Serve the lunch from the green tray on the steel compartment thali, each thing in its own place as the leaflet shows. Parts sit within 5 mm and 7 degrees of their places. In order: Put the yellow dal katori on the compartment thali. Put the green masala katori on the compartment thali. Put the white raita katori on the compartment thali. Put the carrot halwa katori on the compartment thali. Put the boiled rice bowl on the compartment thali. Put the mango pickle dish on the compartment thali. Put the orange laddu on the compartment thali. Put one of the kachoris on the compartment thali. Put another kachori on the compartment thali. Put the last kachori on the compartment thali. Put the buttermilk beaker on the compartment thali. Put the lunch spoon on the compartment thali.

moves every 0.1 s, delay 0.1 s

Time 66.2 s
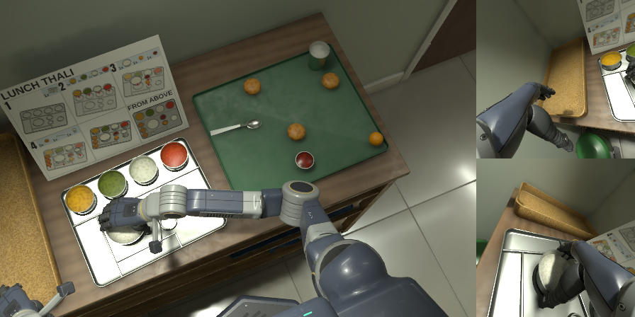C570 R429833320484598491401485508096t516490623i521608623m504603626r487602621l472606601e539800329 L391792270500600500580500440096t515512623i521394624m504394625r487393622l472396602e412787190

hold
hold
Rt499504501i500494502m500496501r501496501
R501499499t500501500i500499500m500499500r500499500e500497503
R501492499t500499500i500501499m500501500r500501500l500502499
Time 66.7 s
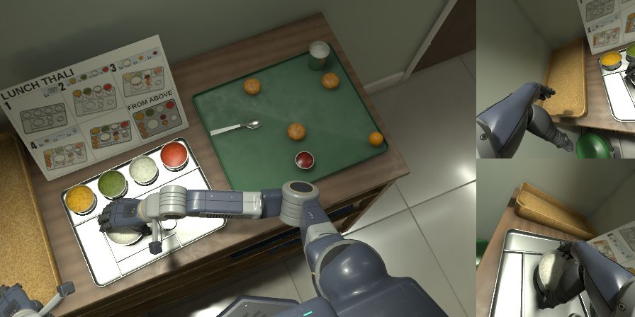C570 R429833320484598491401485508096t515489623i521608623m504604626r487602621l472606601e539801329 L391792270500600500580500440096t515512623i521394624m504394625r487393622l472396602e412787190

R501484499t500498500i500502499m500502500r500503500l500503498
R501474499t499497500i500504498m500504499l500504497
R501469500t500493497i500509495m500508496r500510497l500507494
R501473500t500489494i500510493m500511494r500512494l500509493
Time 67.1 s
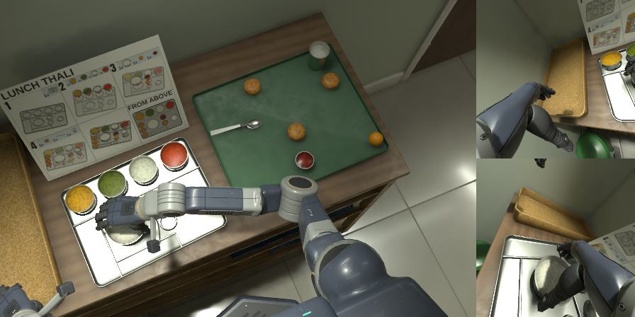C570 R429825320484598491401485508096t515485622i521611621m503607625r487605621l472610598e538798331 L391792269500600500580500440096t515512623i521394624m504394625r487393622l472396602e412787190

R501481500t500492495i500506496m500508495r501510495l500506495
R501490500t500497497i500500499l500501500
Ri500497502l500497503
Rt500501500
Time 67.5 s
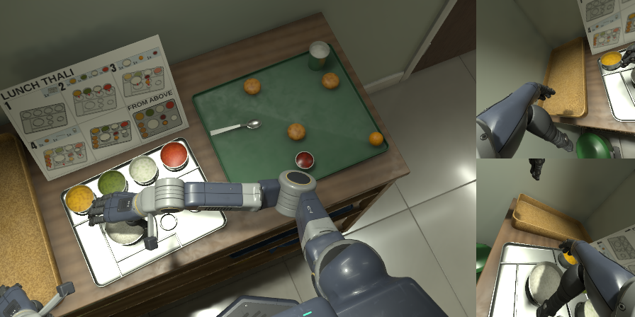C570 R429818320484598491401485508096t516477617i521618616m503616619r488617616l472616593e537795333 L391792270500600500580500440096t515512623i521394624m504394625r487393622l472396602e412787190

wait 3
Ri500499501m501499500
Rt499502501i498497502m500483502r500492502l500499501
Rt500506503i496494504m501448491r500461502l501479510
Rt500508505i495492505m502434467r501433480l505444505
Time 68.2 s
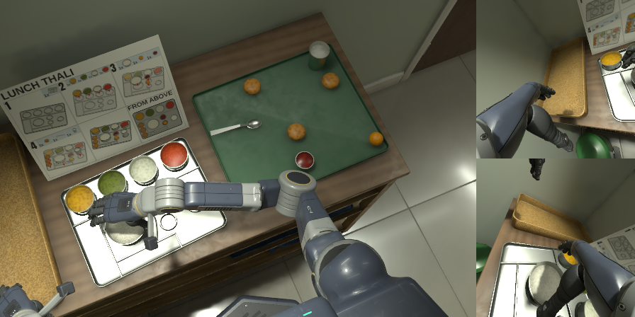C570 R429818320484598491401485508096t515478618i521615619m504612620r488615616l472613596e537795333 L391792270500600500580500440096t515512623i521394624m504394625r487393622l472396602e412787190

Rt500509505i496492504m502450458r502436457l507429478
Rt500505502m502478468r502463455l505450457
Rt500503501r501491471
Rm500498493r501499487l501498483
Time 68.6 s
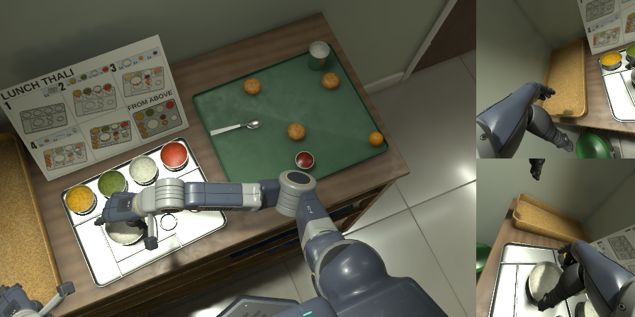C570 R429819320484598491401485508073t515488623i515606623m506546582r489541580l478540580e537795333 L391792270500600500580500440096t515512623i521394624m504394625r487393622l472396602e412787190

hold
R504496501t500514502i500492502r500499496l500500496
R509489503t500517502i500489502
R520488508501498500500t500515501i500488501e514496507
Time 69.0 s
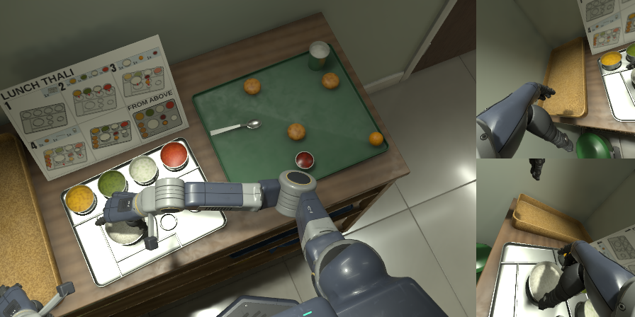C570 R429818320484598491401485508068t515490624i515604624m506544575r490540567l479539563e537795333 L391792270500600500580500440096t515512623i521394624m504394625r487393622l472396602e412787190

R535496514501495499500t500510500i500489500e529501505
R545502519501494498500t500503500i500491500e538507500
R549504520501495498500t500503500i500496500e540508497
R549504520501495498500i500501500e540507495
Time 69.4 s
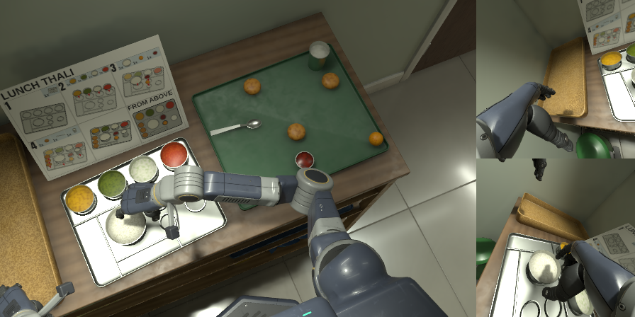C570 R443816326486599492401486502044t515507625i515588626m506544575r490540566l478539560e549796335 L391792269500600500580500440096t515512623i521394624m504394625r487393622l472396602e412787190

R548504520501494498500t500506500i500497500m500500499r500500499l501500499e538505492
R548504520501494498500t500501500i500498500r500500501e536503491
R549504520501494498500t500503500i500495500r500501500
R549504520502494498500t500498500i500501500r500500501
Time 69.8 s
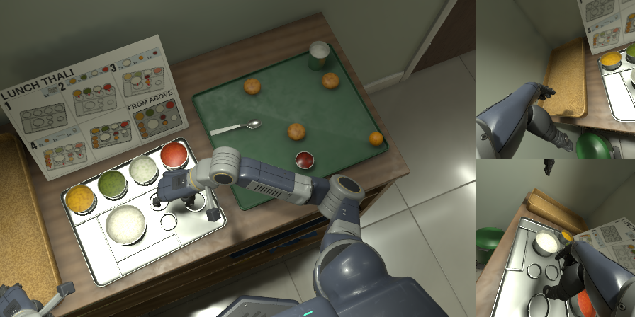C570 R464818334489599493401488494039t515511625i515585626m506544574r490540565l479539560e566799330 L391792270500600500580500440096t515512623i521394624m504394625r487393622l472396602e412787190

R548504519502494497500i500501500m500500501
R548504520501494497500
R548504520501494498500e526496490
R549504520501494498500
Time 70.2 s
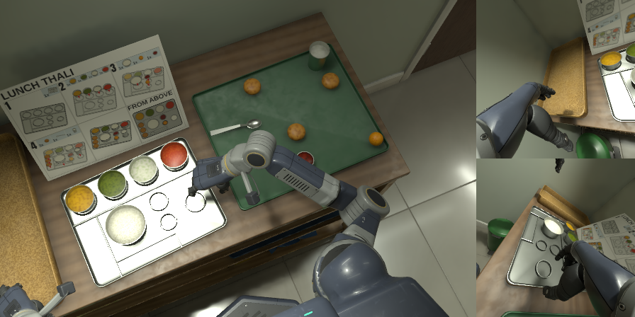C570 R483819342492599495401491486040t515509625i515585626m506544574r490540566l479539559e580800324 L391792270500600500580500440096t515512623i521394624m504394625r487393622l472396602e412787190

R549504520501494498500
R548503521501494498500
R548503521502495497500
R548504520502495497500e518490495
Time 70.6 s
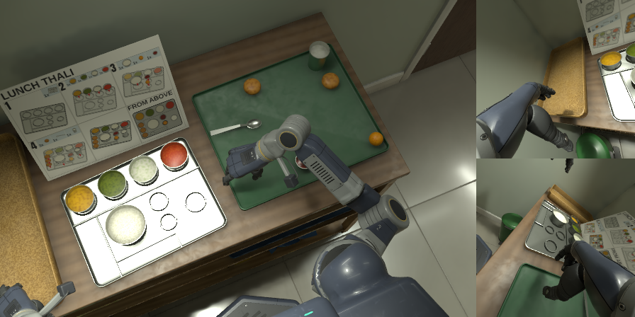C570 R507821352494600496403493476041t515509625i515585626m506544575r490540566l479539559e590799318 L391792270500600500580500440096t515512623i521394624m504394625r487393622l472396602e412787190

R548504519501494498500e517488497
R548503520501494498500e515489498
R547503520501495498500e513488500
R545504519501495498500
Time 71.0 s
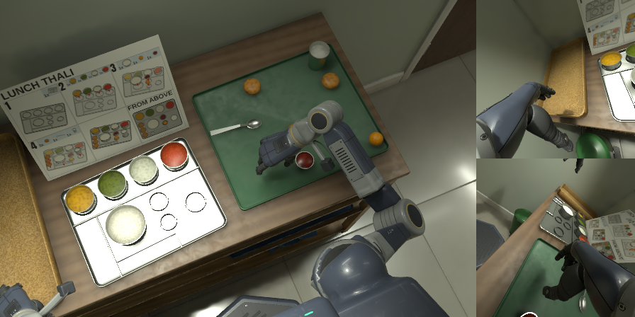C570 R528823361497600498405497467041t515509625i515585626m506544575r490540566l479539559e597795316 L391792270500600500580500440096t515512623i521394624m504394625r487393622l472396602e412787190

R542504517502494498500
R532506513502496498500
R518511507501498499500
R508511502
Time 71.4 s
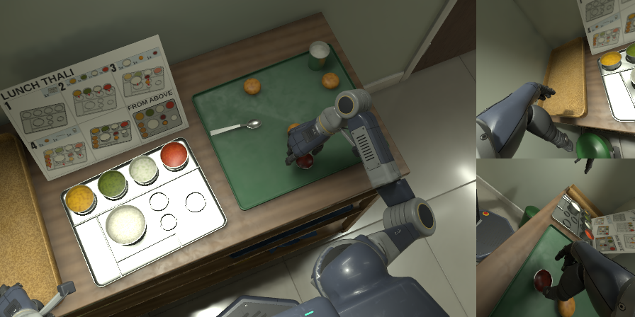C570 R546825368499600500408500461041t515509625i515585626m506544575r490540566l479539559e601791316 L391792270500600500580500440096t515512623i521394624m504394625r487393622l472396602e412787190

R503506500
hold
hold
hold
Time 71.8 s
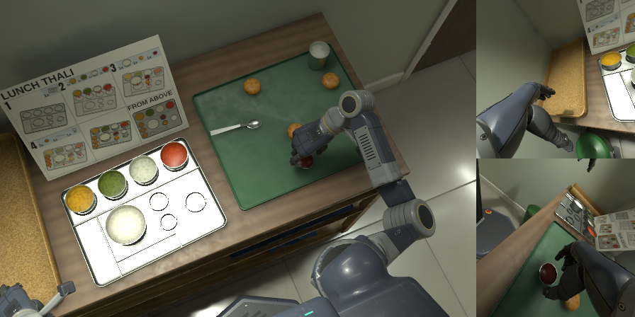C570 R549829369500600500408500460041t515509625i515585626m506544575r490540566l479539559e601791315 L391792270500600500580500440096t515512623i521394624m504394625r487393622l472396602e412787190

hold
hold
R499499498
hold
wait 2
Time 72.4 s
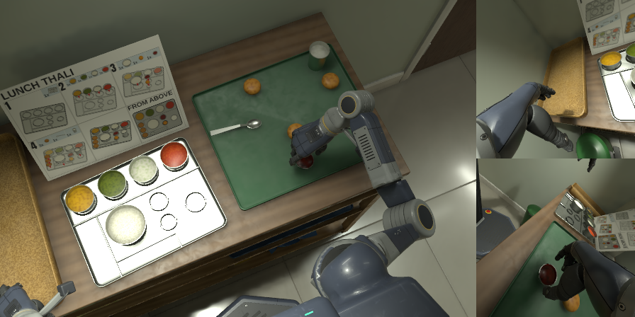C570 R548828369500600500408500460041t515509625i515585626m506544575r490540566l479539559e601791315 L391792270500600500580500440096t515512623i521394624m504394625r487393622l472396602e412787190

R499506500
R499513500
R500515500e499502499
R500513500
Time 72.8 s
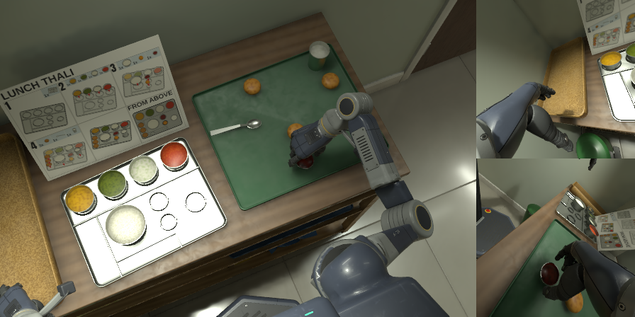C570 R548831369500600500408500460041t515509625i515585626m506544575r490540566l479539559e600792315 L391792270500600500580500440096t515512623i521394624m504394625r487393622l472396602e412787190

R501508499
hold
hold
Rt500502500i500497500
Rt500510500i500489500
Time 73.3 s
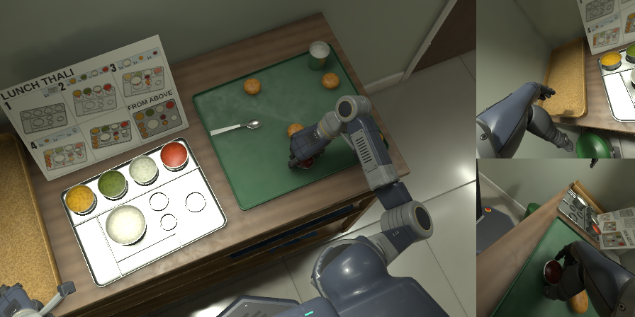C570 R548835369500600500408500460041t515509625i515585626m506544575r490540566l479539559e600793314 L391792270500600500580500440096t515512623i521394624m504394625r487393622l472396602e412787190

hold
Rt500509500i500489500
Rt500509500
Rt500501499i500495499m500500499r500500499
Rt501505498i501492498m500500497r500500498l500500498
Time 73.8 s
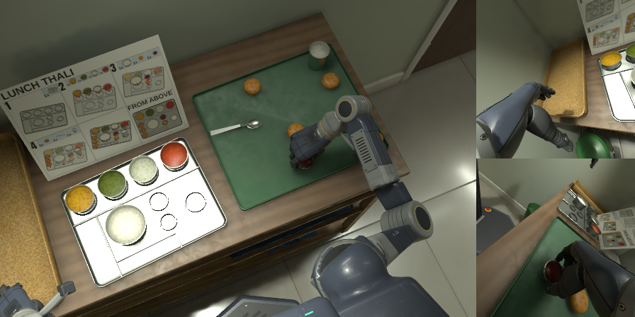C570 R548835369500600500408500460027t515517625i515576626m506544575r490540566l479539559e600793314 L391792270500600500580500440096t515512623i521394624m504394625r487393622l472396602e412787190

Rt501509498i501487497r500500497
R500499499t501511498i501490498m500500497r500500497l501500497
R500498499t501513498i501489498m500500497r500500497
R500495499m500500497r500500497l501501497
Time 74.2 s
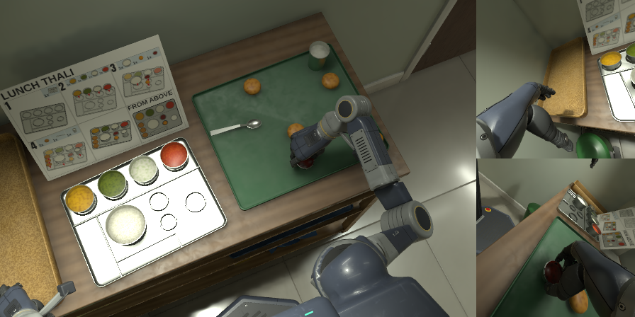C570 R548835369500600500408500460027t515516624i515573625m506544572r490540563l479539557e600793314 L391792270500600500580500440096t515512623i521394624m504394625r487393622l472396602e412787190

R498486498m500500497r500500497
R493479497500501500500m500500497r500500497l500500498
R478482493500503500500m500500497r500501497l500500498
R463488488500506500500
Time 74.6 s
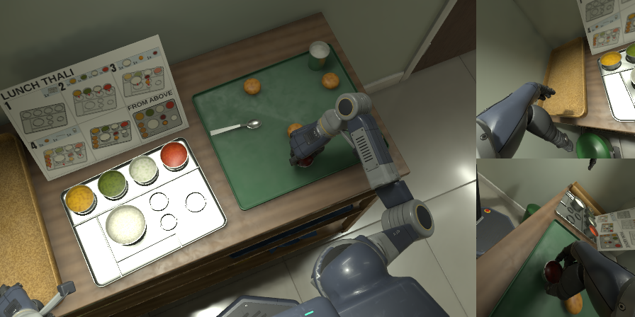C570 R546830369500600500408500461026t515517624i515573625m506544568r490540560l479540554e600792315 L391792270500600500580500440096t515512623i521394624m504394625r487393622l472396602e412787190

R453494485500508500500m500500497r500501498l500501498e489508503
R449499484500509500500e487508504
R448500483500509500500e484509505
R448500483500508501500m500501498r499501499l500501499e482509507
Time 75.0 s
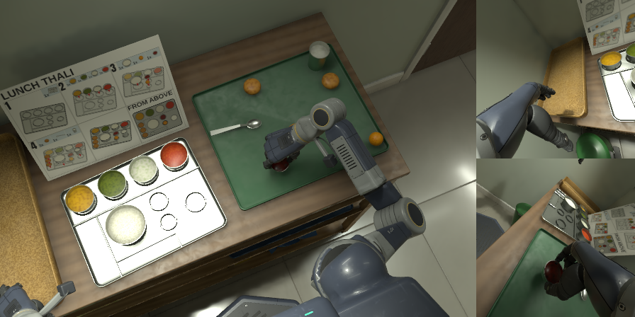C570 R527827364501600500404501471026t515517624i515573625m506544564r490541557l479540552e596795317 L391792270500600500580500440096t515512623i521394624m504394625r487393622l472396602e412787190

R448500483500508501500
R448499483500509501500
R449499484501509501500t500512498r500502499
R449500484501508500500
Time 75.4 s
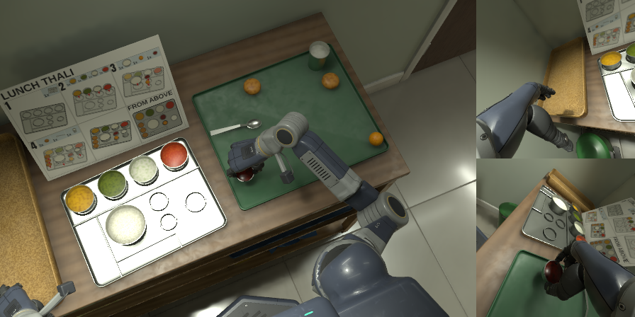C570 R503827357500600499401500484027t515517624i515573625m506545562r490541557l478541551e587799321 L391792270500600500580500440096t515512623i521394624m504394625r487393622l472396602e412787190

R448500484500508500500e472499517
R448499483500509501500e470498517
R449499484501509501500e467498516
R449499484501509501500e463497515
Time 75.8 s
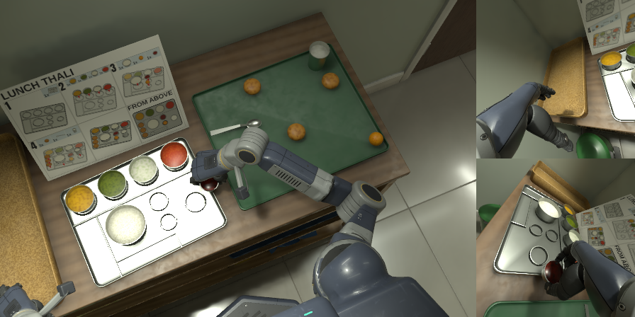C570 R480827350501600499400501497027t515517624i515574625m506545562r490543556l478541551e574799328 L391792270500600500580500440096t515512623i521394624m504394625r487393622l472396602e412787190

R449499484501509501500e459495513
R451500485500508500500e458494510
R460501488500507500500e464494506
R471502492501506501500e474496503
